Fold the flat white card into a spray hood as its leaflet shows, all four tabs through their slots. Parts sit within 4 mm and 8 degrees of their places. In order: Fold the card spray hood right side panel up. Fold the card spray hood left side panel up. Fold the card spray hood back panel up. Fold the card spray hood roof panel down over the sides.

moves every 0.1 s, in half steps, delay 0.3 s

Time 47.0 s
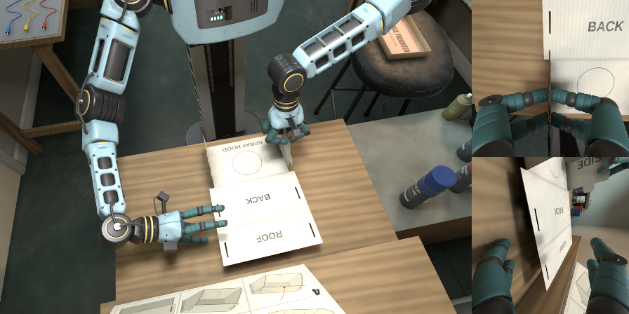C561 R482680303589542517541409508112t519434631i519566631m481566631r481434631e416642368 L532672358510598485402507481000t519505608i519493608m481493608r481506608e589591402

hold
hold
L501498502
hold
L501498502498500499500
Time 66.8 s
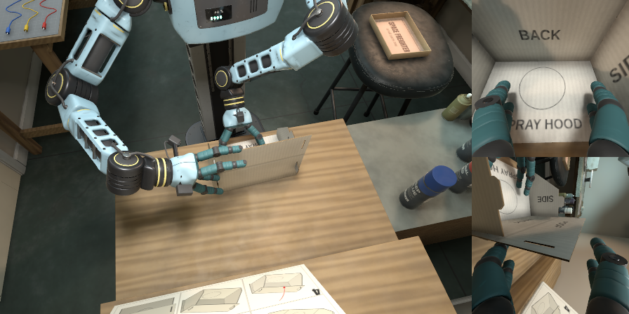C561 R493649326589542520541409511112t519434631i519566631m481566631r481434631e399638375 L503692361515564425402500480112t519566631i519434631m481434632r481566630e551606389

R507428517490500499500
R503436524489500497500 Lr500499501
R497454539483496495500
R492476554477492493500 Lm500505501
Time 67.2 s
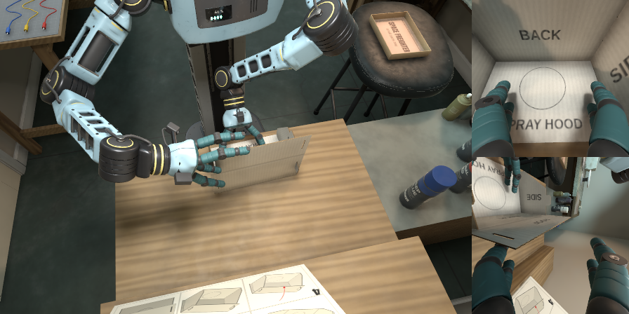C561 R495636327589543518540410515112t518434631i519566631m481566631r481434631e398634373 L503692361515564425402500480112t519566631i519434631m481434632r481567631e551606389

R489494566473484492500
R486504569474478490500t501501500
R484512568474474490500e473506536
R482518566474472490500
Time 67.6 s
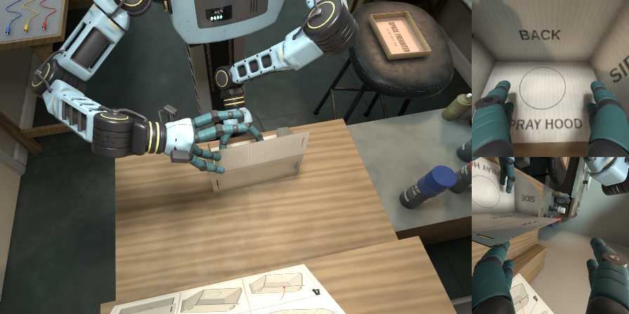C561 R494631334589542515537411526112t518433631i519566631m481566631r481434631e394632376 L503692361515564425402500480112t519566631i519434631m481434631r481567631e551606389

R483524564474470490500
R482528559476470489500t501501501 Lr500498501
R483528551478474489500
R486524540484478491500
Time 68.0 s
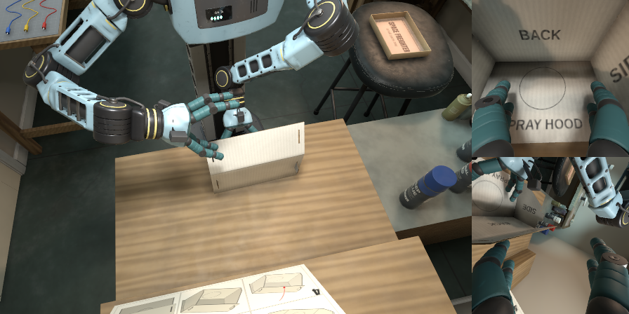C561 R490633347589539523525416549112t518433631i519566631m481566631r481434631e387632384 L503692361515564425402500481112t519566631i519434631m481434631r481567631e551606389

R490516526490486493500
Rt502502501
hold
Lm500506503
